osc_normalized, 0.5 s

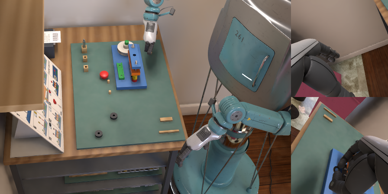R 218 -396 891, 0 -1 -100, 67 74 -1, 3, tips 18 33 106, 18 58 108, 6 44 65. L 390 124 921, 0 0 -100, -100 0 0, 96, tips 15 12 123, 21 -106 124, 4 -106 125. Base. Camera 1028 626 2105, -41 -51 -76, -83 55 8

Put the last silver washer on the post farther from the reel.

[0.552, 0.260, 0.269, 0.000, -0.004, 0.415, 1.00, -0.001, -0.006, 0.003, -0.006, 0.001, 0.003, 0.000, -0.002, 0.014, 0.000, 0.000, 0.000, 0.000, 0.000, 0.000, -1.00, 0.000, 0.000, 0.000, 0.000, 0.000, 0.000, 0.000, 0.000, 0.000, 0.000, 0.000, 0.000]
